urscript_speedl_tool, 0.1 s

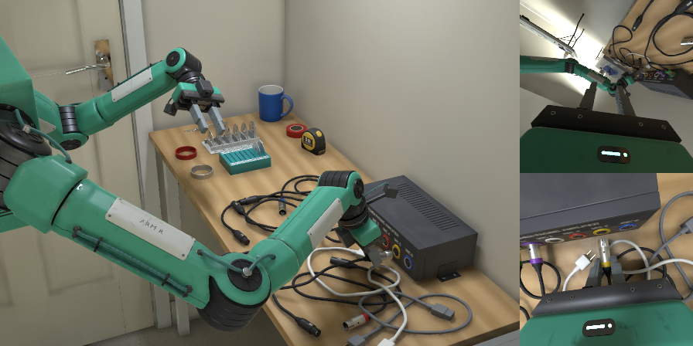R 229 879 1221, 39 91 16, 40 -1 -92, 18. L -118 679 1449, 37 42 -83, 78 34 52, 36. Camera 918, -1 48 88, 100 1 0

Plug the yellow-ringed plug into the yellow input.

speedl(in_tool([0.030, -0.001, 0.011, 0.00, 0.00, 0.00]), a=5) # right
rq_move(255) # right
speedl(in_tool([0.000, 0.000, 0.000, 0.00, 0.00, 0.00]), a=5) # left
rq_move(171) # left
